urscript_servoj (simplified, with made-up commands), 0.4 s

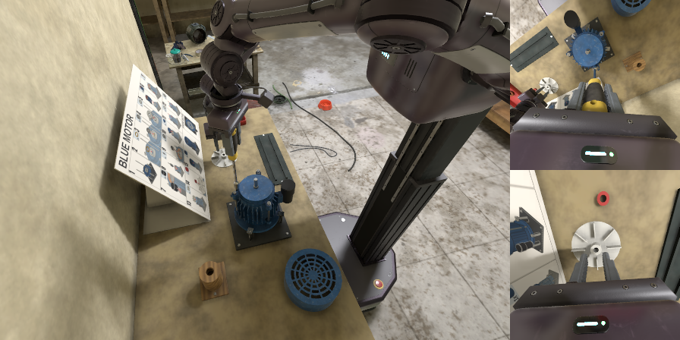R joints 75 36 -122 58 -48 9 30, 535 -337 65, 1 0 -100, -100 1 -1, 26. L joints 116 2 -120 78 -67 31 -49, 524 -8 371, -1 1 -100, 57 82 1, 33. Torso joints 910. Base. Camera 577 473 821, -14 -65 -75, -97 25 -3
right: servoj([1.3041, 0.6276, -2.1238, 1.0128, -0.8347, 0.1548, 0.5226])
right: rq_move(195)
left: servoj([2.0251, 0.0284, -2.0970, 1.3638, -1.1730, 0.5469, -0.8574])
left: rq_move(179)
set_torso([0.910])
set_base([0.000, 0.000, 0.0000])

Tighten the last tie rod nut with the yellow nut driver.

left: servoj([1.9705, 0.0369, -1.9654, 1.4224, -1.2586, 0.4611, 0.0788])
left: rq_move(255)
